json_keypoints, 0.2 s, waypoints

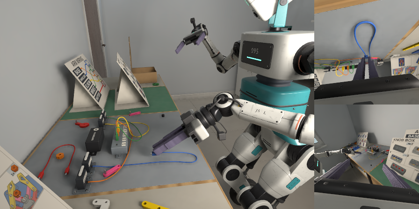R 334 -352 302, 55 76 -33, 67 -65 -37, 128. L 609 232 43, 83 -6 -55, 8 100 0, 12. Base. Camera 684 789 419, -13 -92 -36, -99 16 -4
{"right": {"points": [267.0, -443.2, 342.1, 284.0, -303.9, 329.0, 383.0, -399.7, 275.0]}, "left": {"points": [509.1, 240.2, 108.4, 610.4, 248.3, 42.7, 608.0, 216.6, 42.7]}, "base": [0.0, 0.0, 0.000]}

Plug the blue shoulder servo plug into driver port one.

{"right": {"points": [267.0, -443.3, 342.1, 284.1, -303.9, 329.0, 383.1, -399.7, 274.9]}, "left": {"points": [516.8, 235.2, 141.5, 616.2, 237.8, 73.7, 616.0, 217.9, 75.5]}}
